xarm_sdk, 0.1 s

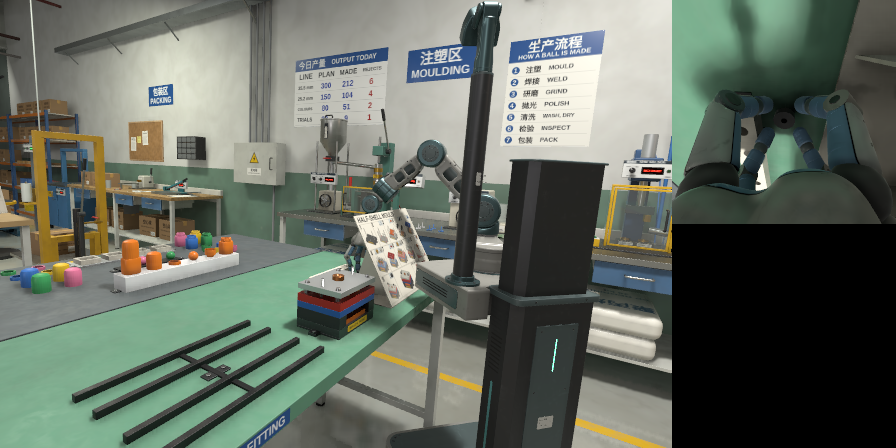R 448 272 822, 1 12 -99, -100 4 0, 46, tips 0 -33 158, 32 0 157, 0 32 158, -32 0 157. Base. Camera -894 746 1207, 95 -26 -15, -26 -97 5
arm.set_servo_cartesian([448.2, 272.4, 821.7, -179.7, 7.0, -92.5])
arm.set_gripper_position(245)
arm.move_thumb(0.0, -32.7, 157.6)
arm.move_index(32.3, 0.0, 157.4)
arm.move_middle(0.0, 32.5, 157.9)
arm.move_ring(-32.3, 0.0, 157.4)
base.move(0.0, 0.0, 0.0)

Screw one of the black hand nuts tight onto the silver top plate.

arm.set_servo_cartesian([448.4, 272.3, 821.6, -179.7, 7.0, -92.7])
arm.set_gripper_position(163)
arm.move_thumb(0.0, -20.7, 157.6)
arm.move_index(20.3, 0.0, 157.4)
arm.move_middle(0.0, 19.5, 157.9)
arm.move_ring(-20.3, 0.0, 157.4)
base.move(-0.1, 0.0, 0.0)
